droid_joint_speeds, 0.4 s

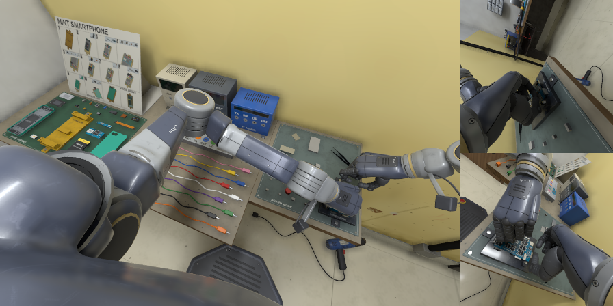R joints 64 86 -101 87 123 -63 -73, 454 -229 56, 0 2 -100, 8 100 2, 7, tips 17 31 106, 18 63 107, 6 43 74, -10 40 66, -22 39 60. L joints 1 73 -102 93 37 -39 10, 394 -197 22, 46 -12 -88, 11 99 -8, 0, tips 17 -42 104, 19 -53 105, 7 -44 71, -10 -40 63, -21 -39 57. Torso joints 518. Base. Camera 100 25 565, 52 21 -83, 37 -93 0

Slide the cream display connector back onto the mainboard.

[0.20, -0.07, -0.14, 0.16, -0.08, 0.37, 0.24, 0.92, 0.000, 0.000, 0.000, 0.000, 0.000, 0.000, 0.000, 0.000, 0.000, 0.000, 0.000, 0.000, 0.000, 0.000, 0.000, 0.00, 0.00, 0.00, 0.00, 0.01, 0.01, 0.00, 1.00, -0.008, 0.045, 0.034, -0.010, -0.039, 0.032, 0.000, 0.000, -0.010, 0.000, -0.001, -0.010, 0.000, -0.002, -0.007, -0.001, 0.000, 0.000, 0.000]
